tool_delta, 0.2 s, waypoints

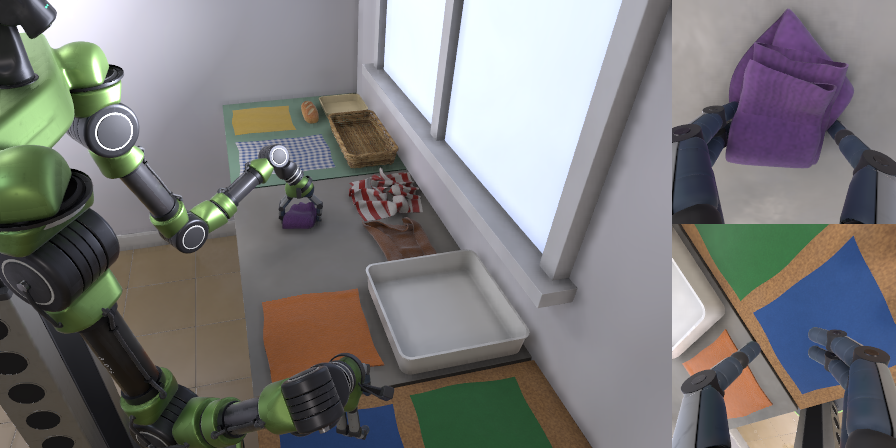R 44 822 536, 28 94 19, -26 27 -93, 53, tips 0 -35 145, 12 35 146, -12 34 146. L -118 956 1316, 0 100 0, 100 0 1, 94, tips 0 56 145, 12 -53 146, -12 -56 147. Base. Camera 975, 0 60 80, 100 1 0

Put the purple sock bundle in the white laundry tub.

R500500500501500500501t500500500i500500500m500500500 L500500500500500500484t500492500i500509500m500508500 B500499500
